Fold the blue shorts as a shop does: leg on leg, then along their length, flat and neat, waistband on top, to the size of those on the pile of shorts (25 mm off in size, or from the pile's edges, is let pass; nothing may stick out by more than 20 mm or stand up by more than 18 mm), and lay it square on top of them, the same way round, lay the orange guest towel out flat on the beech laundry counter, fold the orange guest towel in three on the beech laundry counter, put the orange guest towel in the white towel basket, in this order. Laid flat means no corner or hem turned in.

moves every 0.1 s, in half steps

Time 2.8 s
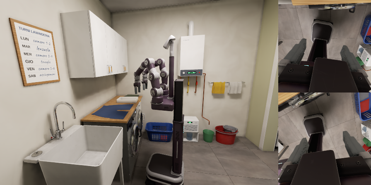C511 R519577687501600500538500593094e569484654 L494578632501600499537500593094e527487582

R501498499 L501498499
B501500497
B503499489
B506499478
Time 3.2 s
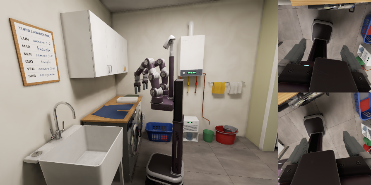C511 R521577688501600500540500592094e569484654 L494578634501600499539500592094e526487583

L500500500 B510498466
B513497456
B516496446
B518496438
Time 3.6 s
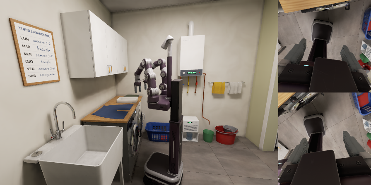C511 R529577698501600500552500586094e572484657 L494578648501600499551500586094e521487592

B520495430
B522494424
B523494420
B523494418
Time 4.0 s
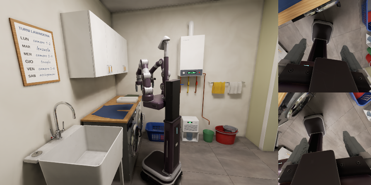C511 R544577711500600499569500572094e577484662 L500578670500600499569500573094e513487609

B523494418
B523494418
B523494421
B522494425
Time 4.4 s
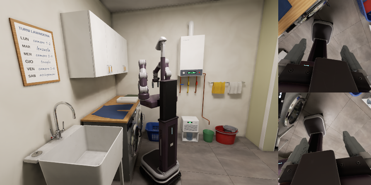C511 R563577721500600499584500554094e584484666 L511578691500600499584500555094e510487629

B520495431
B517496439
B515497448
B512497457
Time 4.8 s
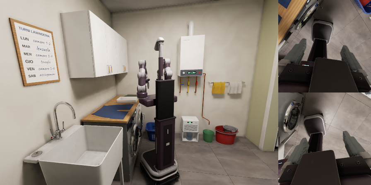C511 R579577726500600499592500539094e590484667 L522578705500600499592500540094e510487645

B509498467
B506499479
B503499491
hold
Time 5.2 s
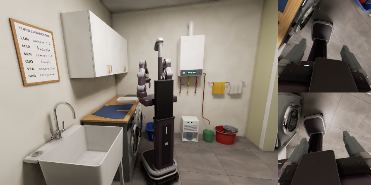C511 R584577727500600499594500534094e592484668 L526579709500600499594500535094e511487651

R498498496
hold
hold
hold
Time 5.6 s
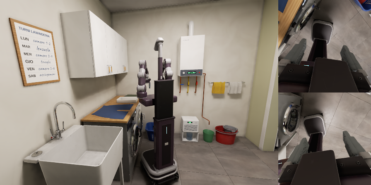C511 R584577726500600499594500534094e592484668 L526578709500600499594500535094e511487651

hold
B503501500
B506502500
B508502501
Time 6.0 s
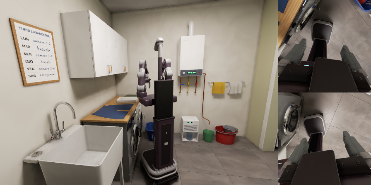C511 R583577727500600499594500534094e591484669 L525578710500600499594500535094e510487652

B507502501
hold
hold
hold
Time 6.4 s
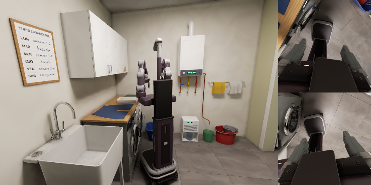C511 R581577729500600499594500534094e590484670 L523579712500600499594500535094e509487653

B501500500
hold
B502500500
B502501500
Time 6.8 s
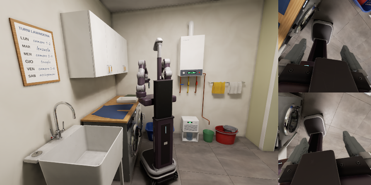C511 R581577730500600499594500534094e590484671 L523578712500600499594500535094e509487654

B502501500
B502501500
B503501500
B503501500
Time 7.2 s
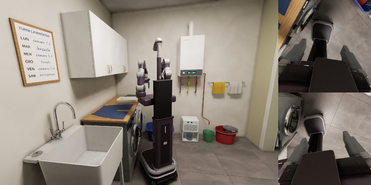C511 R581577730500600499594500534094e589484671 L523578712500600499594500535094e508487655

B504501501
B504501501
B504501500
B504501500
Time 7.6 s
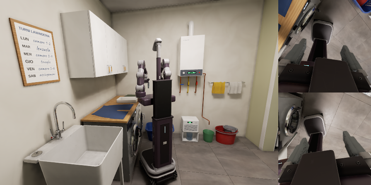C511 R579577732500600499594500535094e588484673 L521578714500600499594500535094e507487656

B505501500
B505501501
B505501501
B505502500
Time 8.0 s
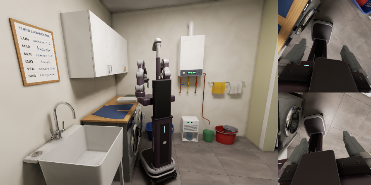C511 R578577733500600499594500535094e587484674 L520579715500600499594500535094e506487657

B499500500
B492498499
B488497499
hold
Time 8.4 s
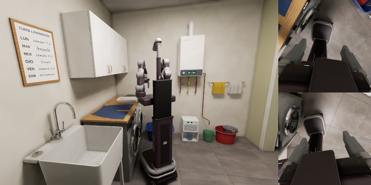C511 R580577731500600499594500535094e589484672 L522579713500600499594500535094e508487655

hold
hold
hold
hold
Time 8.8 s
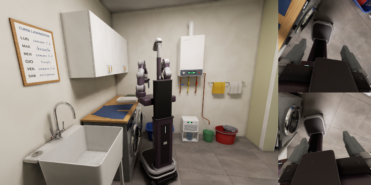C511 R580577731500600499594500535094e589484672 L522579713500600499594500535094e508487655

hold
hold
hold
hold
hold
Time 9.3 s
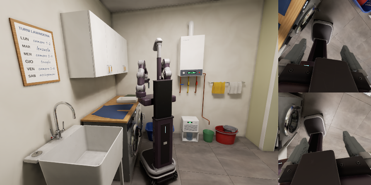C511 R580577730500600499594500535094e589484672 L523578713500600499594500535094e508487655

hold
hold
hold
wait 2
B499500500
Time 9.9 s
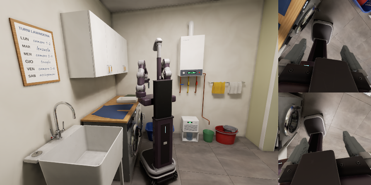C511 R580577731500600499594500535094e589484672 L522578713500600499594500535094e508487655

B497499500
B495498500
B495498499
B500500500
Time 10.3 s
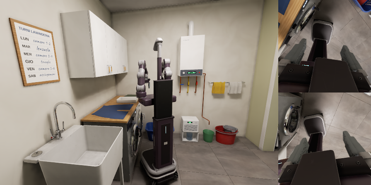C511 R582577729500600499594500534094e590484670 L524578711500600499594500535094e509487653

R499506499e499508501 L499506499e500508500
R495522503e500522500 L495522503e500522500
R495536503e500538500 L495538503e500538500
R500542497e500544500 L500544497e500544500
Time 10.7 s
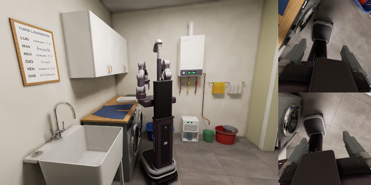C511 R581582730500600499594500535094e590488671 L523584712500600499594500535094e509491654

R503540494e501544499 L503540494e500544500
R501528496e501532499 L501528496e500532497
R500512497e500516500
R499502499
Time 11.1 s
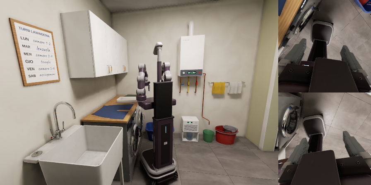C511 R581587730500600499594500535094e590495671 L523589712500600499594500535094e509498654

hold
hold
hold
B502500498
B510497487
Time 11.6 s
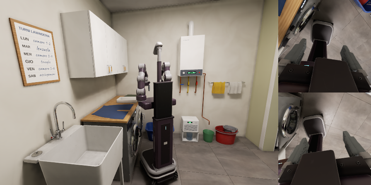C511 R582587730500600499594500534094e590495671 L523589712500600499594500535094e509498654

B523492470
B534487455
B539485449
B535487455
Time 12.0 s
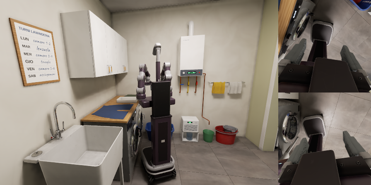C511 R594588741500600499598500522094e594495680 L534589731500600499597500523094e512498672

B524491469
hold
hold
hold
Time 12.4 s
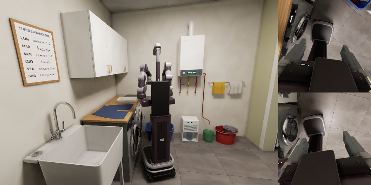C511 R598587742500600500598500518094e597495683 L538589734500600499598500519094e514498680

hold
hold
hold
hold
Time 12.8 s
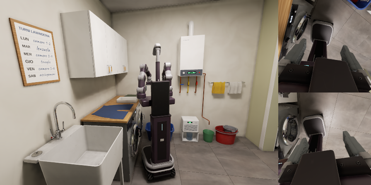C511 R598588744500600499598500518094e597495684 L538589736500600499598500519094e514498680

hold
hold
hold
R465508503501492501500 L456510501499512504500
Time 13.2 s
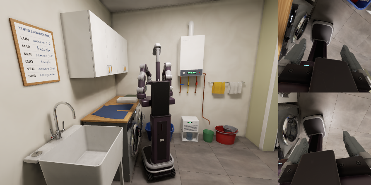C511 R598588743500600499598500519094e597495684 L537589735500600499598501518094e514498680

R431516508503486503496 L415522502497522506496
R413518511506482503500 L394526502498526509500
R413518511506482503500 L391526499498528509500
R417518509504482504500 L395524497498528509500
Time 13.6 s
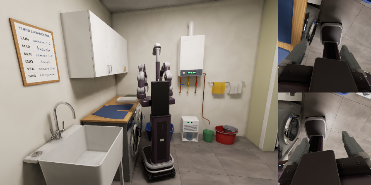C511 R581592745499600502595500531090e594496687 L516595736495600497600505499090e510498681

R417520509506482505496 L397524499498528511496
R420520509506480505500 L400524501498528511500
R421520507506480505500 L401526500498528511500
R421520507506482505500 L399526499498528511500
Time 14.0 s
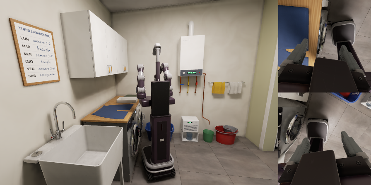C511 R564596748496600505590501543086e589497692 L496600736488599497597511479086e504499684

R421520507506482505497 L401524497498528511497
R422520506506482505500 L402524498496528510500
R424520507506482505500 L404524500498528509500
R425520508506480505500 L405524501499528510500
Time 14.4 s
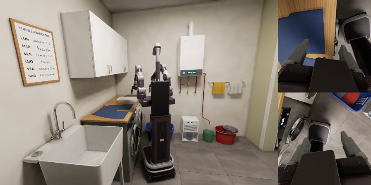C511 R548601749493599508584501555083e582500697 L476606736483599498590515460083e498501688

R427522507506480505496 L406522500498528511496
R428522506506482505500 L406522500498528511500
R432520504504482504500 L409522499498528511500
R432522504504482504500 L409522499498528511500
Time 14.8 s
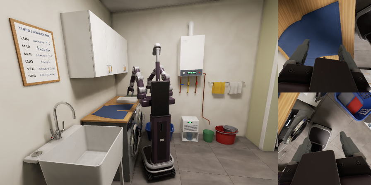C511 R534606751490599510576501565079e574504702 L457611737477597501579519442079e490504692

R432522504506482505496 L411522501498528511496
R434522505506480505500 L414522501498528511500
R437522505506480505500 L415522502498528511500
R438524504503482505500 L416520500494526510500
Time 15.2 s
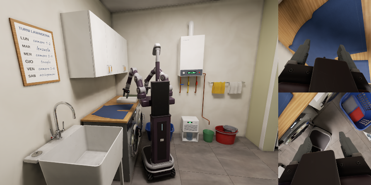C511 R520611752486598512566500575075e566509706 L439616738472596504565522427075e481509695

R438524504503484505496 L418520499491524510496
R439524505502484507500 L418520502489524512500
R441522503502484507500 L418520502489524512500
R442522502500484508500 L421520502489524512500
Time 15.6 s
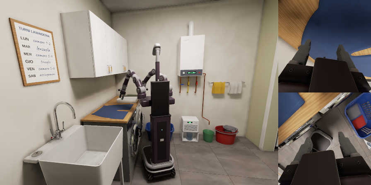C511 R507616753481598511557502582071e559515709 L422621738467594502550519415071e472515699

R442524502500486508496 L421520502489522512496
R444524503502486507500 L422520503489522512500
R445524502502484507500 L424518502489522512500
R445524502502484507500 L424518502489524512500
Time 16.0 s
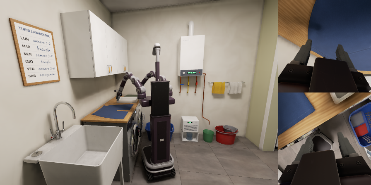C511 R495622754476597509548504588067e552522712 L405626739460592500534515407067e463523702

R446524500500484508497 L425518503489524512497
R446524500500484508500 L426520501489522512500
R446526500502484507500 L426520501489524512500
R449526500502484507500 L426518501489524512500
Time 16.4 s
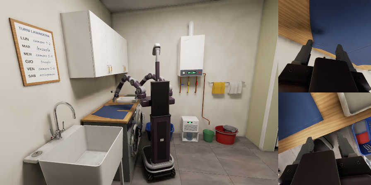C511 R483628754472596506538505592064e545531715 L390631740455589500517509402064e455532703

R449526500500484508496 L428518503489524512496
R450526499500486508500 L431518503489522512500
R452526500502486507500 L431518503489522512500
R453526498502484507500 L431518503489524512500
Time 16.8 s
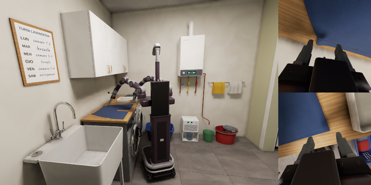C511 R473634754467594503528507596060e540540717 L375636741449586501501502400060e448543704

R453526498503484508496 L434518502489524512496
R454528497500484508500 L434516502489524512500
R459526498500486508500 L439514502489522512500
R474516499500490506500 L462508501493514507500
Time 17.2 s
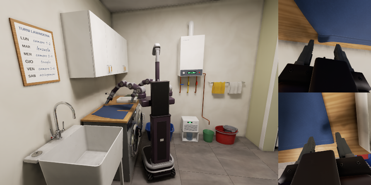C511 R464640754463593500517507598056e535551718 L362640741443582503485493401056e442554703

hold
L501496499
hold
hold
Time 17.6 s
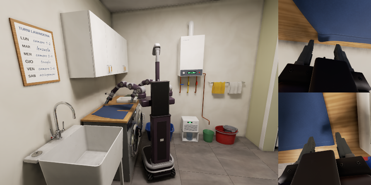C511 R463640754462593499516507598056e535553718 L361640741443582504484493402056e442556703

hold
R501496499
L504496498
hold
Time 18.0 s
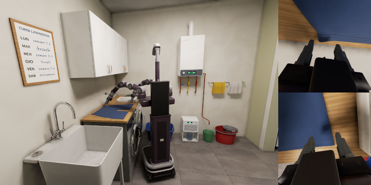C511 R463640754462593499516507598056e535552718 L361640742443582504484493402056e442556703

hold
hold
hold
R501502499 L500500497
R501506499 L497502497
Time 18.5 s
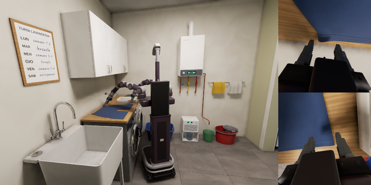C511 R463640754462593499516507598056e535553718 L361640742443582504484493402056e442557703

R501508499 L496506499
R500508497 L496506499
R500508497 L494504500
R501506499 L494504500
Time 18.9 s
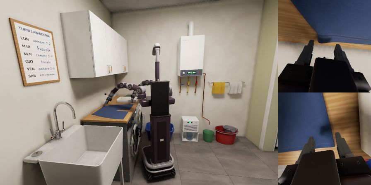C511 R462642754462593499516507598056e534555718 L359642742443582503484493402056e441560703

R501506499501502501500 L494504500
R501508499 L496506499
R500508497 L494504497
R500508497 L494506497
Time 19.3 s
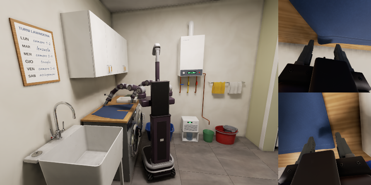C511 R462644754462592500517507598056e534556718 L357644742443582503484493402056e440563703

R501508499 L494504500
R501508499 L496506499
R500508500 L496504499
R499508499 L496506499
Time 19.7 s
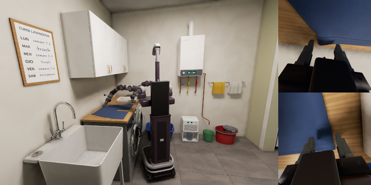C511 R462646754462592500517507598056e533558718 L356645742443582504484493402056e439568703

R500506497 L494506500
R501506499 L496506499
R501506499 L499502499500500503500
L501498499
